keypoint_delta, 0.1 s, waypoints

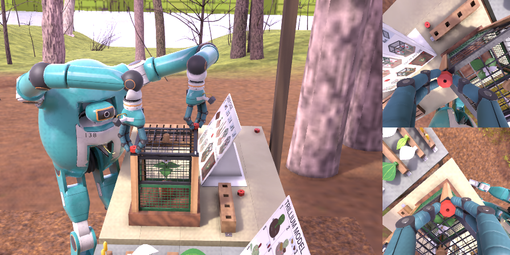R -180 673 1346, -1 100 -1, -81 0 58, 19, tips 0 -18 145, 12 16 146, -12 21 147. L 27 673 1555, -1 100 0, -63 0 -78, 20, tips 0 18 145, 12 -18 146, -12 -19 146. Base. Camera 974, 1 40 92, 100 -2 0

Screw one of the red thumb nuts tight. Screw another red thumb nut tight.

R500500500479500501521500499t500514494i500491497m500485495 L498500503502500519498500477t500486495i500510497m500512496 B500500500
